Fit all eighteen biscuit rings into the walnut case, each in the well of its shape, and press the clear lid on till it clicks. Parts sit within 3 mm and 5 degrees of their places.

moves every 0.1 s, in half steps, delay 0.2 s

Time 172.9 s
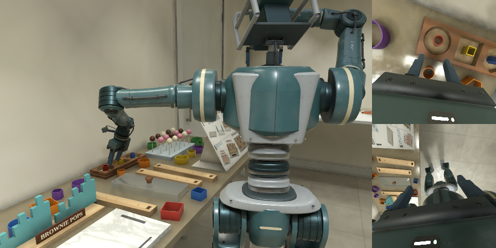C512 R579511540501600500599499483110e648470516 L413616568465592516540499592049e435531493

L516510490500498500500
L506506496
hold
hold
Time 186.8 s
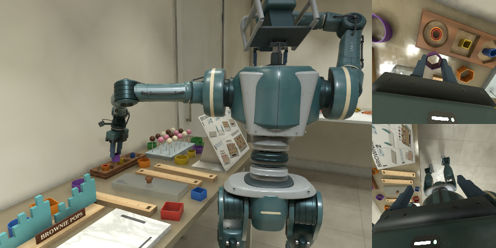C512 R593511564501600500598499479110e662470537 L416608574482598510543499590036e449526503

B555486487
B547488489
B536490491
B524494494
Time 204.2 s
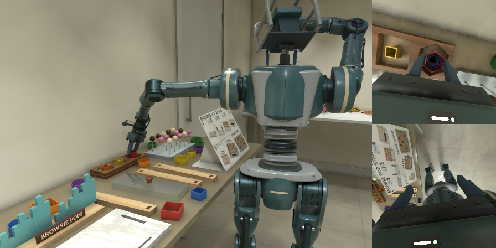C512 R615511597500600500596499473110e682470566 L423620622467593519548499588046e466530553

L502510501
L500510500
L498508499
L500504500
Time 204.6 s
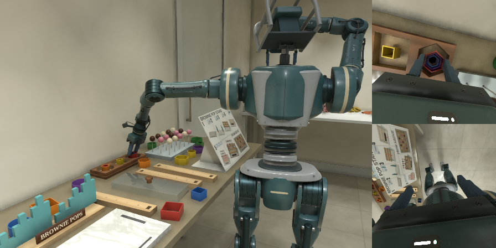C512 R615511597500600500596499473110e682470566 L424623622467593519548499588046e466530554

L500500500
hold
hold
hold
hold
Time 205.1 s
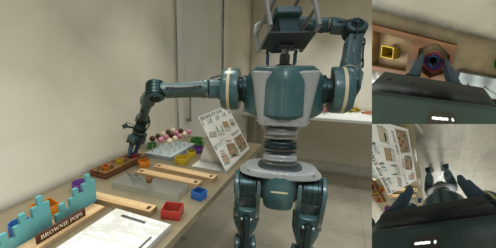C512 R615511597500600500596499473110e682470566 L423623622467593519548499588046e466530555

hold
L500500500500500500510
L500500500500500500508
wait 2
L500498500
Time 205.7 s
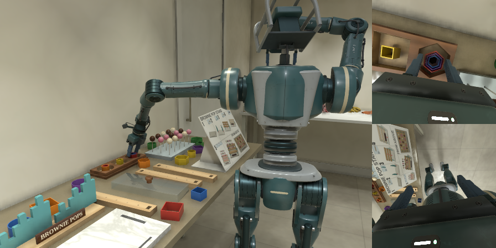C512 R615511597500600500596499473110e682470566 L423623622467593519548499588054e466530555

L500486500
L500468500500500500493
L502442501
L505420503
L508402506e504488460
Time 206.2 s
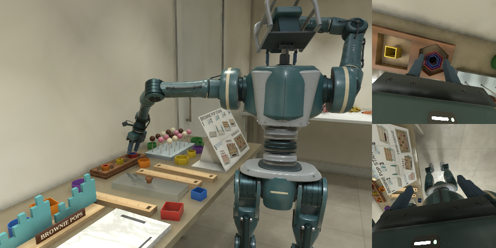C512 R615511597501600500596499473110e682470566 L423619622467593519548499588047e466530553

L515396509498500499500e504488469
L529396518499500497500e502490481
L545408526498500495500e501494494
L568434539496500494500
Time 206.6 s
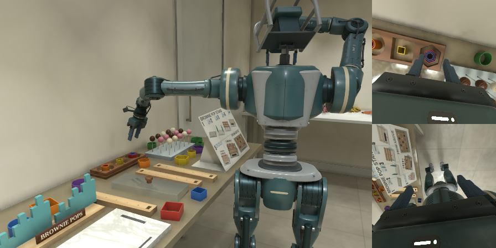C512 R615511597501600500596499473110e681470566 L426599623468593519548499588047e467527545

L585464549496500494500
L596488554496500494500
L600498556494500493500
L600500556494502493500
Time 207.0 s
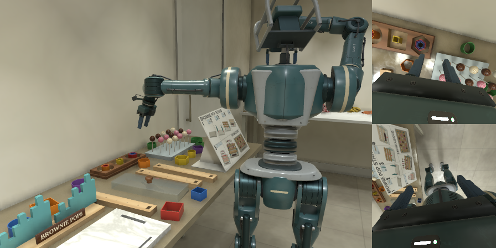C512 R615511597501600500596499473110e682469566 L441586631471594517548499588047e467525547

L600500556495502491500
L600500556497500492500e505516569
L600502556496500494500
L600500556496502494500
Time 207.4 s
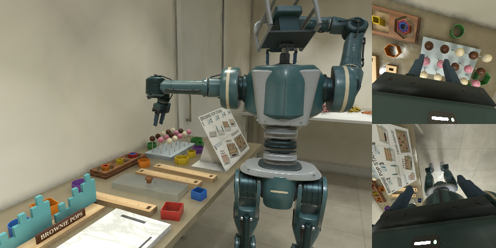C512 R615511597501600500596499473110e682469566 L461586643477596514549499587047e467526560

L600500556495502491500
L599500553495500491500
L599500553496500494500
L599500553496502494500
